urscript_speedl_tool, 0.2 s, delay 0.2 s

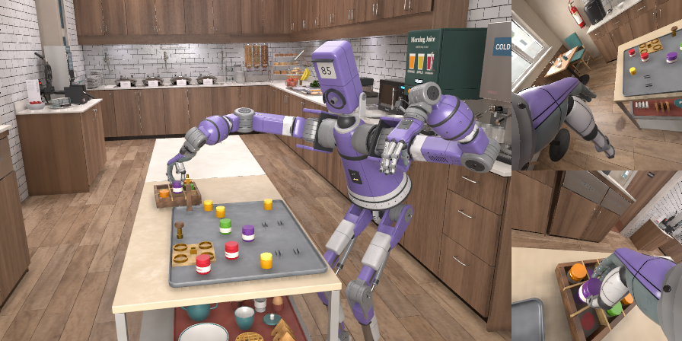R -340 535 1769, 0 100 0, -84 0 54, 33, tips 15 22 124, 24 70 126, 6 70 126, -11 43 56. L 400 332 1229, 0 100 0, 75 0 66, 96, tips 15 12 123, 21 -106 124, 4 -106 125, -13 -107 122. Base. Camera 632, 0 27 96, 100 2 0

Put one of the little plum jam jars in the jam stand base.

speedl(in_tool([-0.001, 0.005, 0.052, 0.02, 0.06, 0.00]), a=5) # right
rq_move(206) # right
set_thumb([0.000, 0.000, 0.000]) # right
set_index([0.000, 0.000, 0.000]) # right
set_middle([0.000, 0.000, 0.000]) # right
set_ring([0.000, 0.000, 0.000]) # right
speedl(in_tool([0.000, 0.000, 0.000, 0.00, 0.00, 0.00]), a=5) # left
rq_move(0) # left
set_thumb([0.000, 0.000, 0.000]) # left
set_index([0.000, 0.000, 0.000]) # left
set_middle([0.000, 0.000, 0.000]) # left
set_ring([0.000, 0.000, 0.000]) # left
set_base([0.000, 0.000, 0.00])
